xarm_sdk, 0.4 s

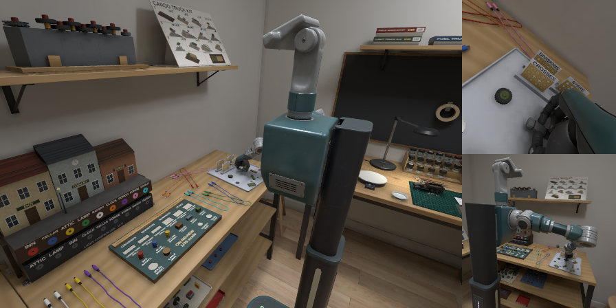R 465 -438 22, 1 -1 -100, 99 -12 1, 3, tips 17 33 106, 18 59 108, 7 44 64, -10 41 58, -21 40 53. Base. Camera -118 651 680, 48 -78 -40, -85 -53 2
arm.set_servo_cartesian([464.7, -438.2, 22.1, 179.4, 0.2, 83.2])
arm.set_gripper_position(28)
arm.move_thumb(17.5, 33.2, 106.3)
arm.move_index(18.2, 59.0, 108.1)
arm.move_middle(6.6, 43.9, 64.5)
arm.move_ring(-9.6, 40.9, 58.1)
arm.move_little(-21.5, 40.4, 52.6)
base.move(0.0, 0.0, 0.0)

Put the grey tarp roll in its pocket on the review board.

arm.set_servo_cartesian([464.8, -437.9, 26.5, 179.5, 0.2, 83.2])
arm.set_gripper_position(0)
arm.move_thumb(17.7, 36.5, 104.6)
arm.move_index(18.9, 54.5, 105.7)
arm.move_middle(6.6, 44.4, 64.1)
arm.move_ring(-10.6, 41.7, 57.3)
arm.move_little(-21.3, 40.8, 52.2)
base.move(-0.1, 0.1, 0.0)
